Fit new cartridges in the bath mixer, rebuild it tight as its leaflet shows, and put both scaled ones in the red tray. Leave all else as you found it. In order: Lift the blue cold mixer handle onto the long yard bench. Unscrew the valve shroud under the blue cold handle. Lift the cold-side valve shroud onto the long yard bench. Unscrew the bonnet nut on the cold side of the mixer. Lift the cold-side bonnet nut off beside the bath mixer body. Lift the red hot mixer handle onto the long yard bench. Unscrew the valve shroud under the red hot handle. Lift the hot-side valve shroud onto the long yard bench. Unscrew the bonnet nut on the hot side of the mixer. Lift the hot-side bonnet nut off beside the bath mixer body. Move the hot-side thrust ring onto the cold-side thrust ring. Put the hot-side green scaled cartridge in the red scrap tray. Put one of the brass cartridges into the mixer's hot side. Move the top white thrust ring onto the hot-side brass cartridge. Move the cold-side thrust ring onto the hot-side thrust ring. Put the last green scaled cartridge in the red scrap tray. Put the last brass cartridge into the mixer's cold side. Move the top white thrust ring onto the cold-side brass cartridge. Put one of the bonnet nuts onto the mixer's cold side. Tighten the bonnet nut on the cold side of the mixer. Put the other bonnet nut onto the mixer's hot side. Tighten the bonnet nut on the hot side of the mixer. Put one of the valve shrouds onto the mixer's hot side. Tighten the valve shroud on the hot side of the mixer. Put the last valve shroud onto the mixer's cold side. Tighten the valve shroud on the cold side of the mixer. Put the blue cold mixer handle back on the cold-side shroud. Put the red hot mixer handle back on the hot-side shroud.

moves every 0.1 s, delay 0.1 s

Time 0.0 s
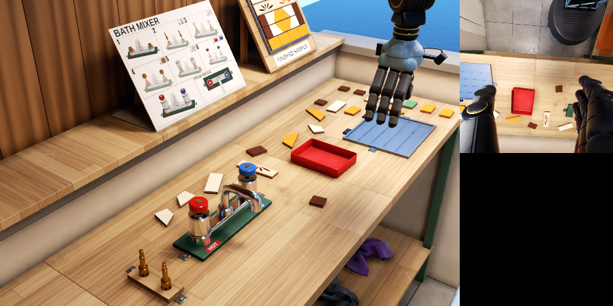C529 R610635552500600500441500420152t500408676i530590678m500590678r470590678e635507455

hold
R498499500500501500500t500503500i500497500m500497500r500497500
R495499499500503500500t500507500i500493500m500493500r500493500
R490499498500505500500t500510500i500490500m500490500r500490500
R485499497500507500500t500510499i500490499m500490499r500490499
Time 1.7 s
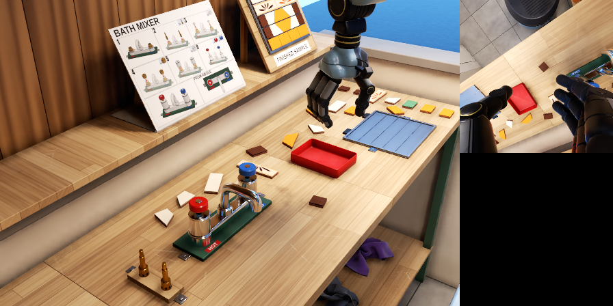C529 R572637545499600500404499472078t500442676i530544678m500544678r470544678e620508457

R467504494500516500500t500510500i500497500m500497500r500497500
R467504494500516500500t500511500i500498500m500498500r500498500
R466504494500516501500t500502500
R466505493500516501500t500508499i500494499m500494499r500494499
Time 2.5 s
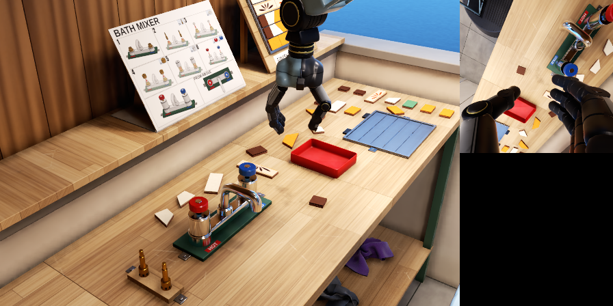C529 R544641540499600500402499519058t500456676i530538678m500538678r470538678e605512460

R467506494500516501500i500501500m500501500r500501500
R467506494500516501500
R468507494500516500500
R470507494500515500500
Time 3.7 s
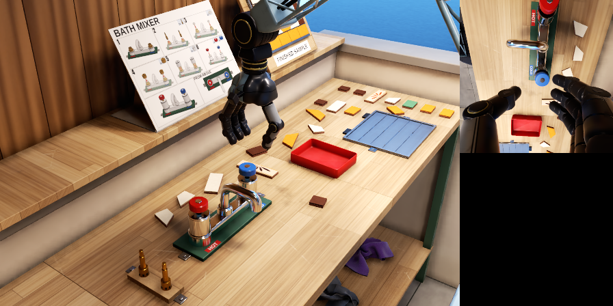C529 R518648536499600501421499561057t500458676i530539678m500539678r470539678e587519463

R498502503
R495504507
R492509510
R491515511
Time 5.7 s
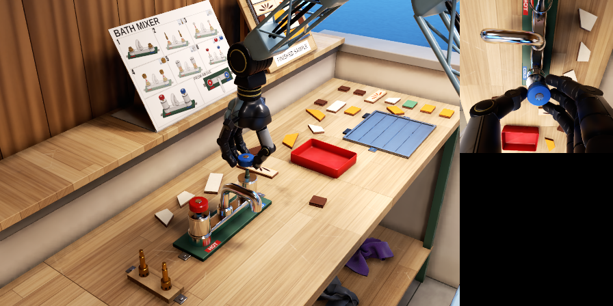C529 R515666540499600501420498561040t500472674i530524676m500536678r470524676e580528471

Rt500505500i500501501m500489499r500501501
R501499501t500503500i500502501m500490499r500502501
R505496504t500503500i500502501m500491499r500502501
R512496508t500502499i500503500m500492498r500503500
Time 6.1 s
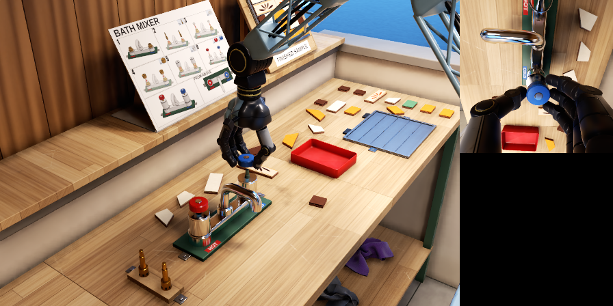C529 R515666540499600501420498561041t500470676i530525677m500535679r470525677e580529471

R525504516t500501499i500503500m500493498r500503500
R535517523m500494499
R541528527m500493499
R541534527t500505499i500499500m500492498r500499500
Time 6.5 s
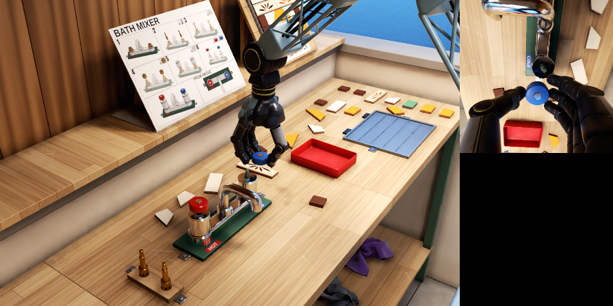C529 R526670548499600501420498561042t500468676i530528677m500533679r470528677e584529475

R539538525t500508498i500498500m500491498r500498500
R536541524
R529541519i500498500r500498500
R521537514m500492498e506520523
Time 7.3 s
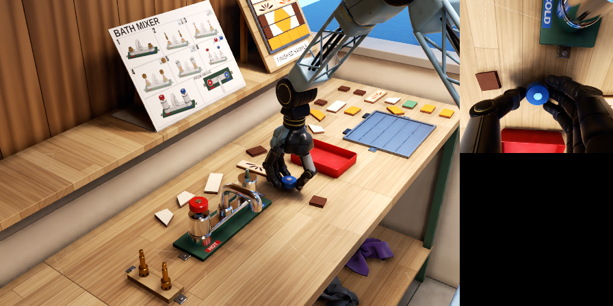C529 R546698560499600500420499561042t500469676i530526677m500534679r470526677e590543493

Rm500500499
Rt500499500i500501500m500501500r500501500
Rt500499500i500502500m500501500r500502500
Rt500497500i500504500m500503500r500504500
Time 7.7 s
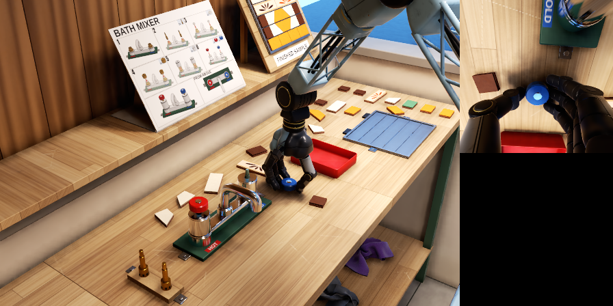C529 R546699560499600501420498561045t500467676i530527677m500535679r470527677e589544494

Rt500493500i500508501m500504500r500508501
Rt500495500
Ri500505500m500500499r500505500
R500499500i500503500r500503500
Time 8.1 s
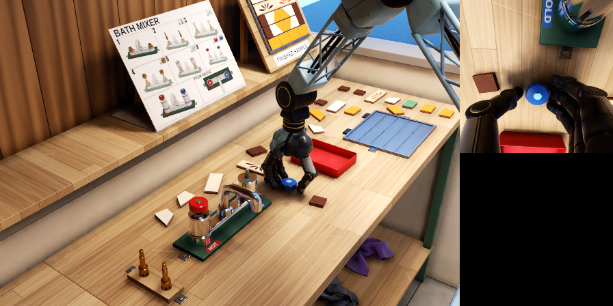C529 R546699560499600501420498561053t500462676i530535678m500538679r470535678e589544494

R500494500t500496500i500505500m500502499r500505500
R500489500t500496500i500505500m500503500r500505500
R500482500t500496500
R500478500500503500500
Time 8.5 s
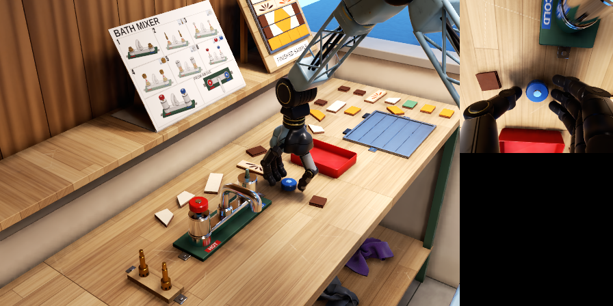C529 R546695560499600501420498561058t500459676i530540678m500540678r470539678e590541492

R498474498500521500500
R495473496500539500500
R490475494500548500500
R488477493499548500500
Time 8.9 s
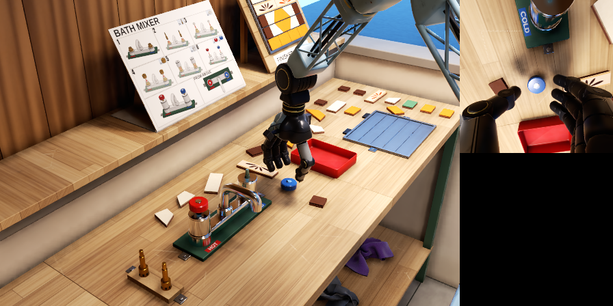C529 R545685559499600502448498585059t500458676i530540678m500540678r470540678e588537486

R487479492499547500500
R485480490499547500500
R483482489499547499500
R483484489499546499500
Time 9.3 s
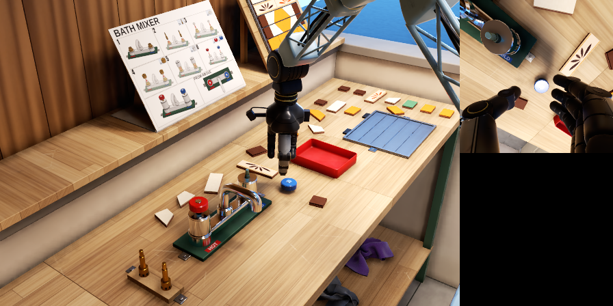C529 R538676555500600501523499597059t500458676i530540678m500540678r470540678e576532473

R483486489500545500500
R483487488500544500500
R482487488499544500500
R481488488499545500500
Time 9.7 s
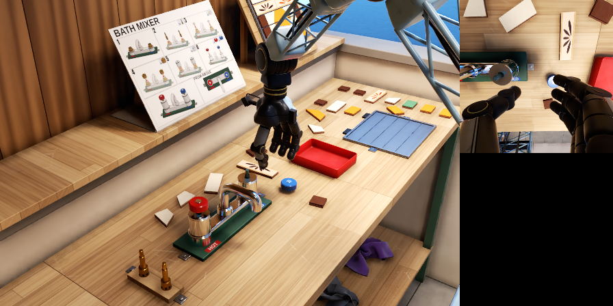C529 R531670550500600500577499563059t500458676i530540678m500540678r470540678e567532464

R481490488500545500500
R481491487500545500500
R480492487500545500500
R480494487500545500500
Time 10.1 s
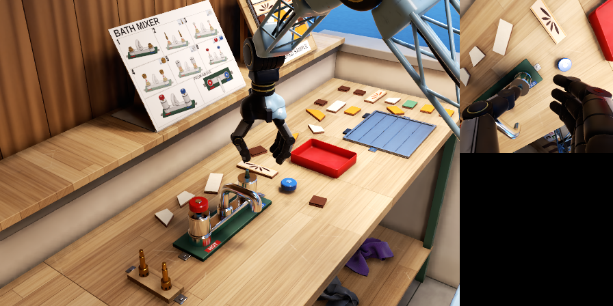C529 R524666546500600500599500511059t500458676i530540678m500540678r470540678e560532457

R480499487499545500500
R482506488499546500500
R486514491500547500500
R493522495500549500500
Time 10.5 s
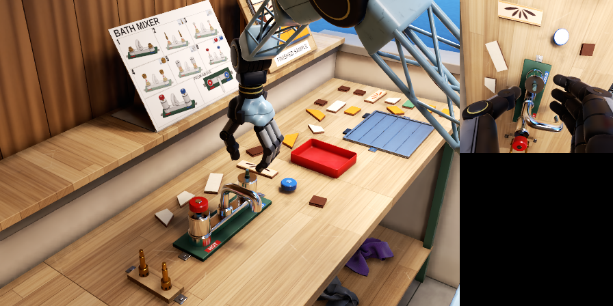C529 R516667541500600499585500447059t500458676i530540678m500540678r470540678e551536449

R498524499500546500500
R501517501500529500500
hold
hold
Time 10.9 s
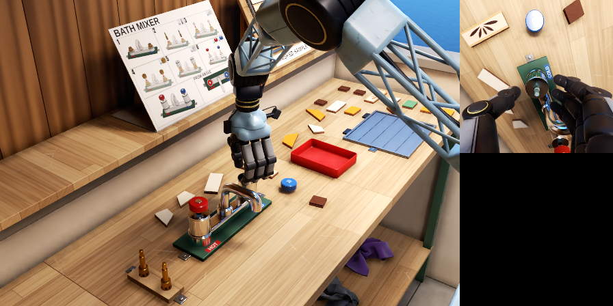C529 R515674540500600500547500412059t500458676i530540678m500540678r470540678e542544445

hold
R500509500500500500500
R500517500t500501500i500499500m500498500r500499500
R501522500t500505500i500495500m500495500r500495500
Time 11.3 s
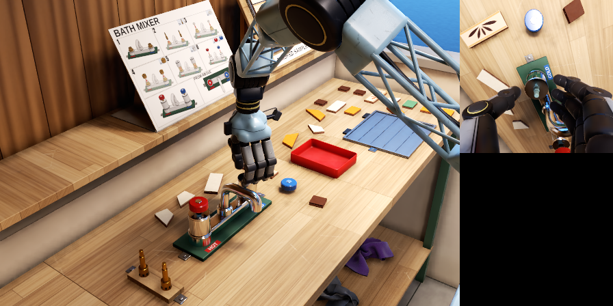C529 R515676540500600500547500412059t500458676i530540678m500540678r470540678e541544446

R500520500t500508500i500492500m500492500r500492500
R501513500t500511500i500489500m500490500r500489500
R500505500t500508500i500494500m500494500r500494500
Rt500506498i500499499m500497499r500499499
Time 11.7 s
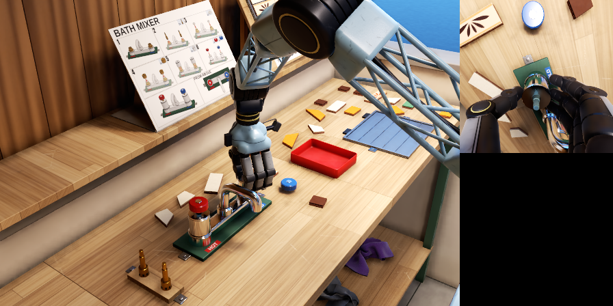C529 R515683540500600500547500412048t500464676i530531678m500535678r470531678e539548448

Rt500514496i500498499m500492498r500498499
R500500500500497500500t500520493i500494498m500488497r500494498
R501500499500480500500
R501500499500462500500t500521494i500492499m500483497r500492499
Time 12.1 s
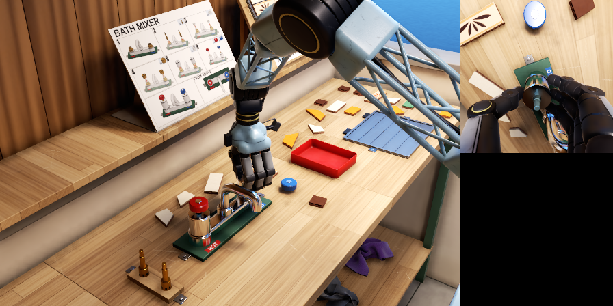C529 R515683541500600500556500417046t500466675i530526676m500535678r470526676e540547449

R500499498500452500500m500483496
R500499497500449500500t500521494m500482496
R501499497500449500500r500497499
R501499497500448500500m500481496
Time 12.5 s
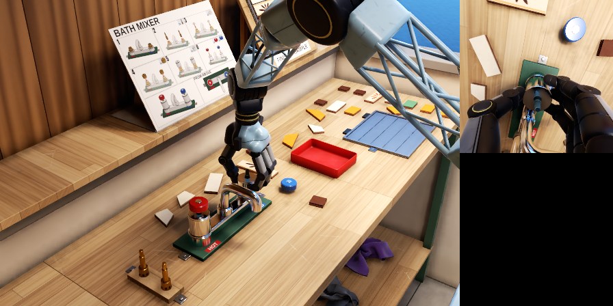C529 R515683541500600500593500464045t500467675i530521676m500536678r470523676e545544453

R502499498500448500500
R502499498500448501500
R503499498500448500500
R503499499500448500500
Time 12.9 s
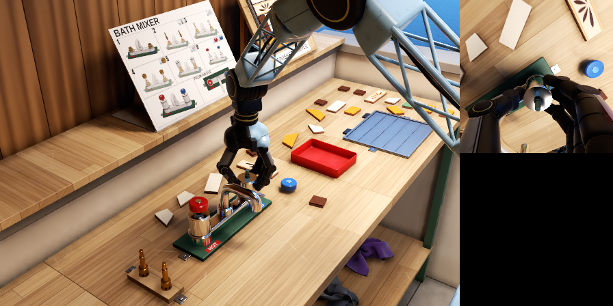C529 R514683541500600500593500536045t500467675i530521676m500536679r470523676e552540459

R503499499500448500500
R503499500499448500500
R503499501499447500500
R503499501500448500500
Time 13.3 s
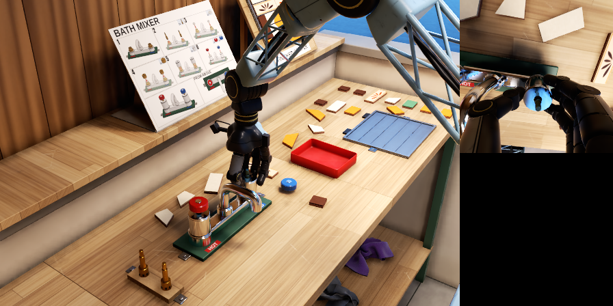C529 R514683540500600500544500590045t500468675i530521676m500536679r470523676e560538465

R503498502500448501500
R502498503500448500500e523498520
R502499503500448500500
R502498504500448500500
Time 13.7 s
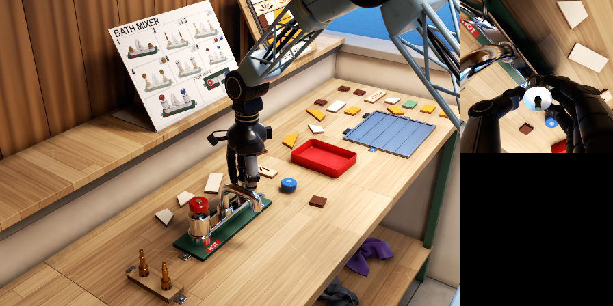C529 R515683539500600500471500596045t500467675i530521676m500536679r470523676e568537472

R501498504500448500500
R501499504500448500500
R500498504500448500500
R499498504500448500500
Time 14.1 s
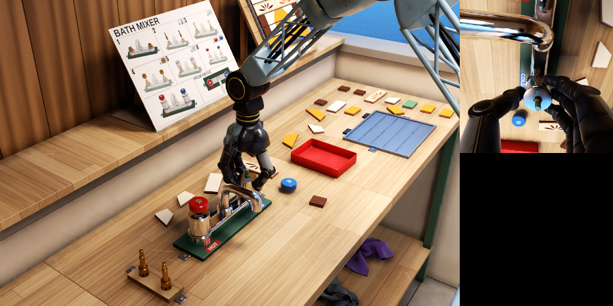C529 R515683539500600500414500551045t500467675i530521676m500536679r470523676e576537479

R499498504500448500500
R498498504500448500500
R498498503500448500500
R498498503500448501500
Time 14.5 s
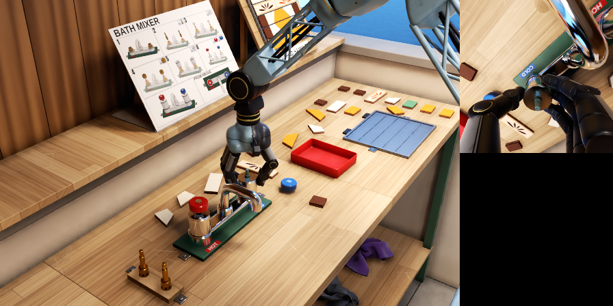C529 R516683540501600500402501479045t500467675i530521676m500536679r470523676e584538485

R497498502500448501500
R497498502501449500500
R497498501501449500500
R497498500501450500500t500519494m500480494
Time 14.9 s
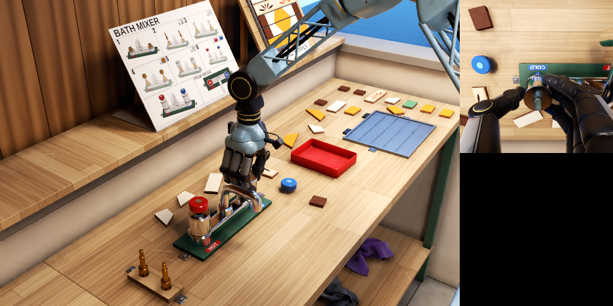C529 R516683540501600500442500419045t500468675i530521676m500536679r470523676e591541492

R497498500500450500500
R497498499500450500500e519512517
R497498499500450500500
R498498498500450501500t500515496m500484496
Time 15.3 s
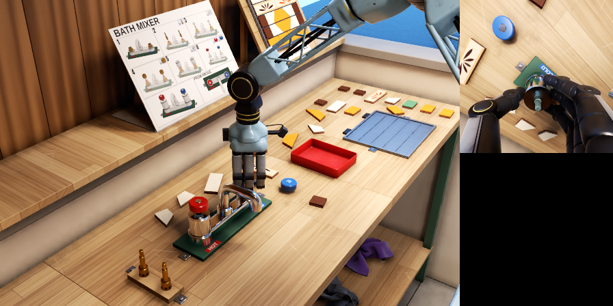C529 R515683541501600500510500400045t500468675i530521676m500536679r470523676e598545498

R498498498500450501500t500506499m500494499r500499500
R499498498500451500500t500499500m500500501r500501500
R499498498500459500500i500501500m500501500
R500499498500476500500i500502500r500502500
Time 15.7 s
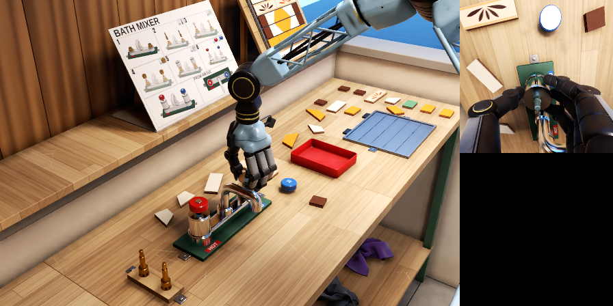C529 R515683541500600500571500430048t500465676i530521676m500537679r470524676e605551505

Rt500500499m500501499
Rt500499499i500503500m500503499r500503500
Rt500495500i500509501m500506500r500509501
Rt500491500i500516502m500507500r500513501
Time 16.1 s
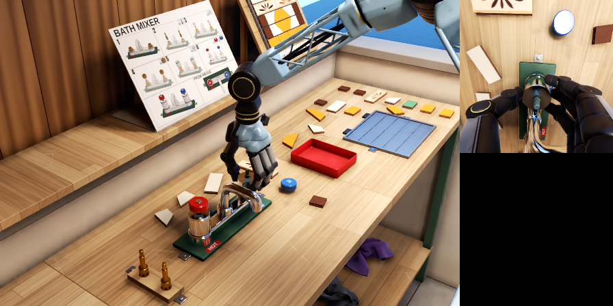C529 R515683540500600500580500440052t500463675i530523676m500539678r470526676e607552506

R500499500500507500500t500491500i500514502m500504500r500512501
R499500500500525500500t500496500i500510501m500501500r500508501
R499500500500540500500t500500501m500498500
R500499500500547500500m500497500
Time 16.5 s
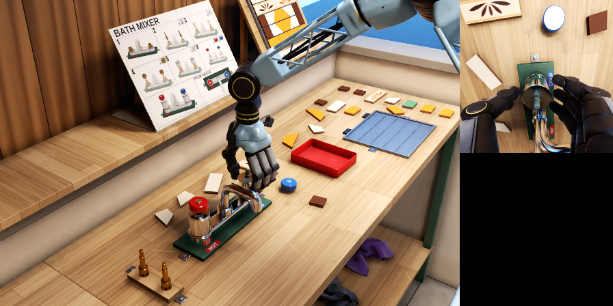C529 R515683540500600500564500423064t500456675i530539678m500544678r470539678e605551505

R500499500500549500500t500501500e487487486
R501499500500549500500
R500500500500549500500
R500500499500549500500
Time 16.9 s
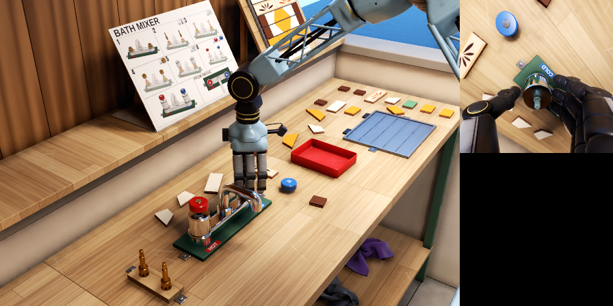C529 R515683540500600500499500400061t500457676i530540678m500541678r470540678e599546499

R500499500500549500500
R500499500500549500500
R500499500500550500500
R500500499500550500500
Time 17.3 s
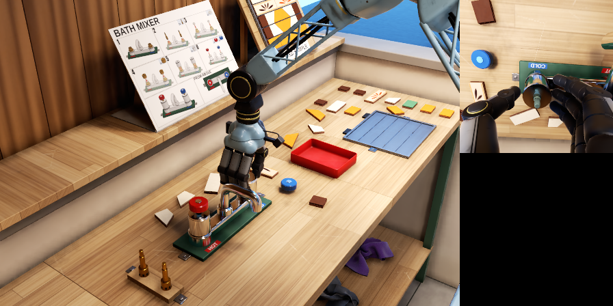C529 R515683540500600500427500432061t500457676i530540678m500541678r470540678e590540491

R500500500500551500500
R500500500500551500500
R500500500500551500500e484496487
R500500500500551500500
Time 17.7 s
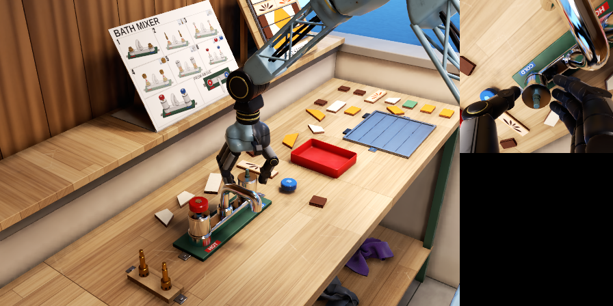C529 R515683540500600500400500490061t500457676i530540678m500541678r470540678e584538486

R500499500499551500500
R500499500499551500500
R500500500500551500500
R500500500500551500500
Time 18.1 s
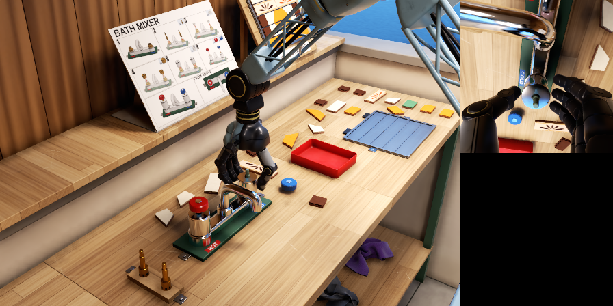C529 R515683541500600500420500561061t500457676i530540678m500541678r470540678e578537480

R500500499500551499500
R500500499500551499500
R500501499500551500500
R500500500500551500500
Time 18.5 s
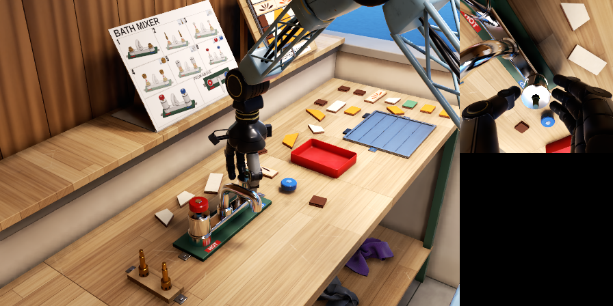C529 R515683540500600500483500599061t500457676i530540678m500541678r470540678e569536473

R500500500500551500500
R499500500500551500500
R500500500500551500500
R500500500500551500500
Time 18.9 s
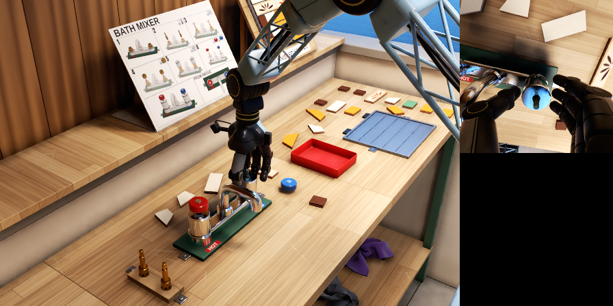C529 R515683540500600500554501584061t500457676i530540678m500541678r470540678e562537467

R501500500500551500500
R500500499500551499500
R500500500500551499500
R500501500500551500500
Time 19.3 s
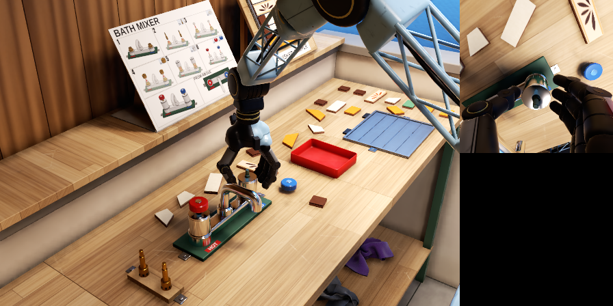C529 R515683540500600500599500516061t500457676i530540678m500541678r470540678e552540458

R500500500500550500500
R501500500500549500500
R499500500500549500500t500502500i500498500m500497499r500498500
R500500500500549499500t500505500i500495500m500494499r500495500
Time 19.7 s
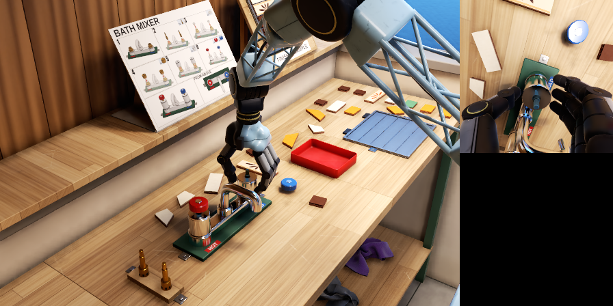C529 R515683540499600500589501454061t500457676i530540678m500541678r470540678e547543454

R500500500500549499500t500509500i500492500m500491500r500491500
R500501500500537500500t500511500i500490500m500490500r500490500
R501501500500517500500t500502500i500499500m500499500r500499500
R501500501500504500500t500508498i500499500m500496499r500499500
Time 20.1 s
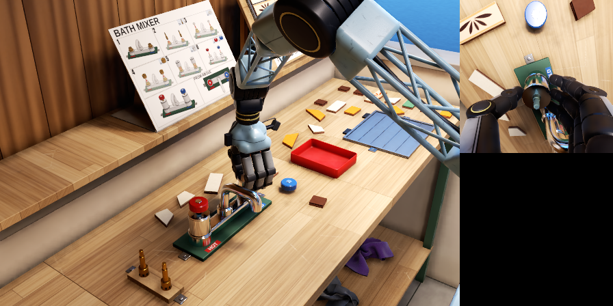C529 R515683540500600500547500412049t500463676i530531678m500536678r470531678e540547448

Rt500516495i500496498m500491497r500496498
Rt500520494i500492498m500488497r500492498
R501500499500487500500i500494498r500494498
R501499499500468500500t500521494i500493499m500483497r500493499
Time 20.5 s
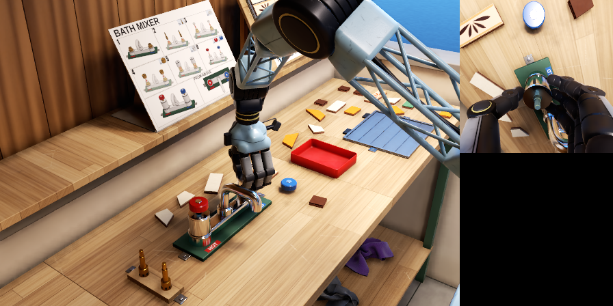C529 R515683541500600500548500412047t500466675i530527676m500537678r470527676e539548448

R501499499500454500500
R502499499500450500500i500495500m500482497r500496500
R502499499500449500500t500520494m500480496r500497500
R502499499501449500500i500498500m500481496
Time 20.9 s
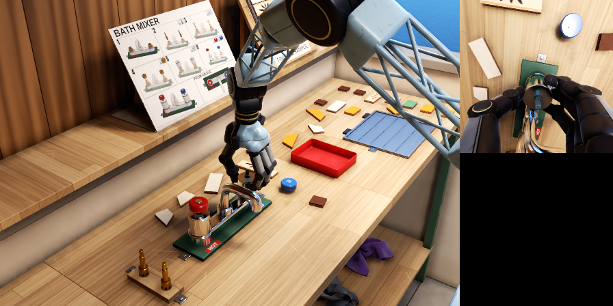C529 R514683541500600500590500457047t500467675i530522676m500537678r470522676e544544452

R502499500501448501500t500519494i500499499r500499499
R502499500500448501500t500517495i500501500m500482497
R503499501500448500500
R502499501500448500500r500500501
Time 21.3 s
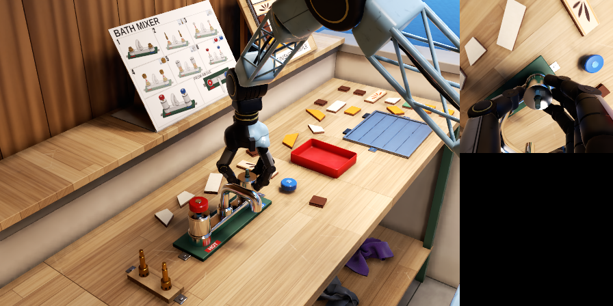C529 R514683540500600500596500529047t500467675i530522676m500537678r470522676e552540458

R502499501500447501500m500483496
R502499502500447501500e524493520
R502499502500448501500t500516496
R501499503500448500500m500484497r500500499
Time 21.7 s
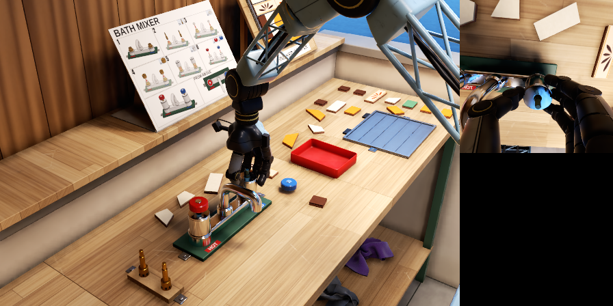C529 R515683540501600500550500586047t500466675i530523676m500537678r470522677e560538465

R501499503500447500500m500485497
R500499503500447501500t500516496
R500499503500448501500
R500499503500448500500
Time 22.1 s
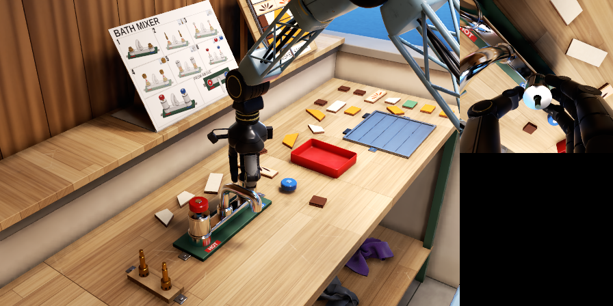C529 R515683540500600500478500598047t500466676i530523676m500536678r470522676e568536471

R499499503500447500500
R499499503500447500500
R499499502500448501500
R498499502500448500500
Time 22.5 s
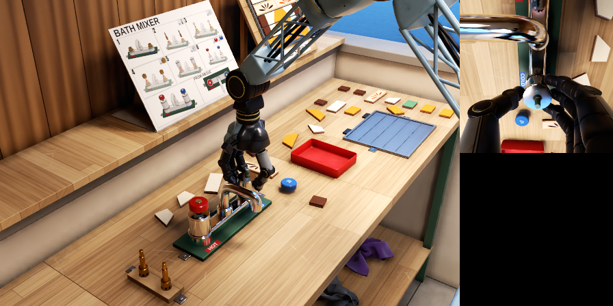C529 R515683540500600500413500549047t500466676i530523676m500536678r470522676e577536479

R498499502500447500500
R498499502500447500500
R498499501500447501500
R498499501500448500500
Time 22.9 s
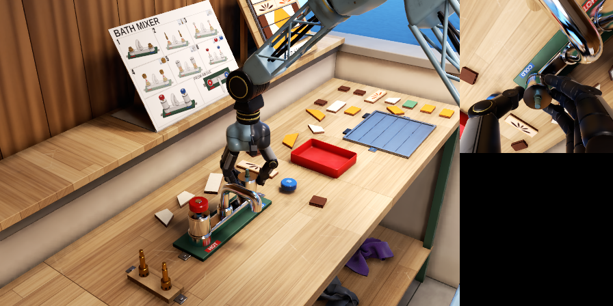C529 R515683540500600500401501486047t500466676i530523676m500537678r470522676e583538484

R498499500500448500500e521508519
R498499500500448500500
R498499500500449500500
R498499499500450500500
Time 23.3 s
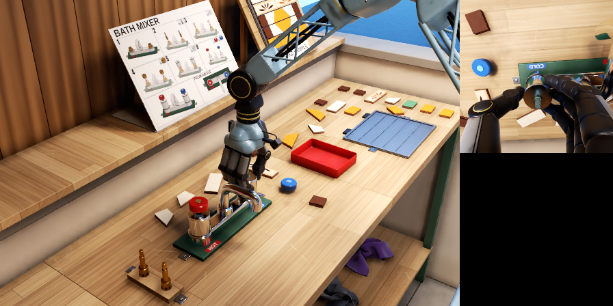C529 R515683541500600500436500423047t500467676i530523676m500537679r470523676e591541492

R499499499500450500500t500514496m500484496
R499499499500450500500i500501500r500501501
R499499498500450500500
R500499498500450500500m500485497
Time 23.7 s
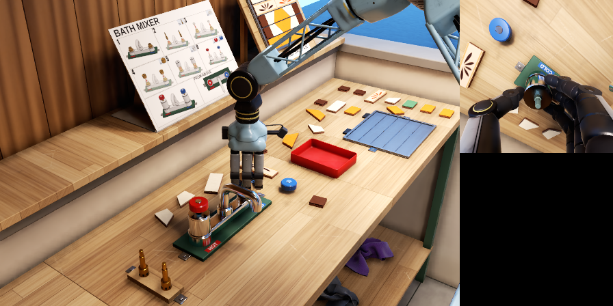C529 R515683541500600500503500400047t500466676i530523676m500537678r470523676e598545498

R500499499500450500500t500507498m500492499
R501499499500451500500t500501500i500499500m500500501r500499499
R501499499500454500500t500499500i500500499m500501500r500500499
R501499499500469501500i500501500
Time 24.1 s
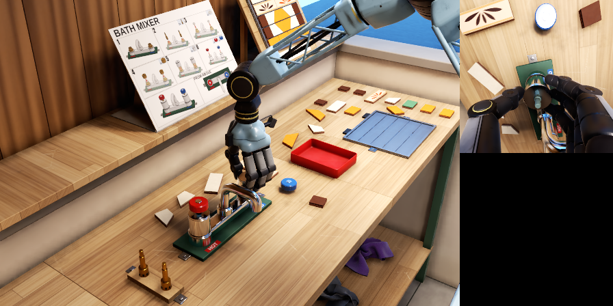C529 R515683541500600500567499426050t500465676i530524676m500538679r470523676e604550504

R500499499500487501500t500500499i500502500m500501499r500502500
Rt500499500m500502500
R500500499t500496500i500506501m500505500r500506501
Rt500492500i500513502m500507500r500514502
